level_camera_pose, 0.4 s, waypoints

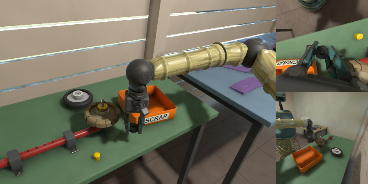R 32 539 590, 0 100 1, -100 0 -8, 33. Camera 628, 5 54 84, 100 -9 0
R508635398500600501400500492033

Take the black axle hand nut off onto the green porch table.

R510650397500600500403500525013
